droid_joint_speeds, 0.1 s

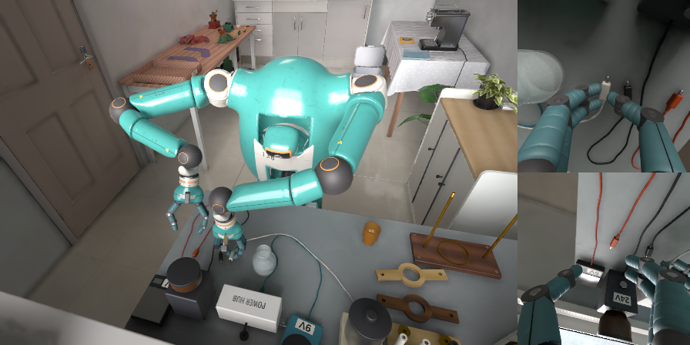R joints 56 78 -67 138 45 -75 -30, 383 -260 113, 43 -3 -90, -31 93 -18, 62, tips 0 -40 145, 12 39 147, -12 39 147. L joints 90 9 -89 74 -98 74 7, 397 -113 43, 2 2 -100, 19 -98 -1, 4, tips 0 12 144, 12 -10 147, -12 -9 146. Torso joints 482. Base. Camera 881 147 828, -73 -23 -65, -26 96 -5

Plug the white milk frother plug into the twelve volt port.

[0.00, 0.00, 0.00, 0.00, 0.00, 0.00, 0.00, 0.51, 0.000, 0.000, 0.000, 0.000, 0.000, 0.000, 0.000, 0.000, 0.000, -0.03, 0.03, 0.05, -0.56, 0.12, -0.03, -0.61, 1.00, 0.000, 0.000, 0.000, 0.000, 0.000, 0.000, 0.000, 0.000, 0.000, 0.000, 0.000, 0.000, 0.00]
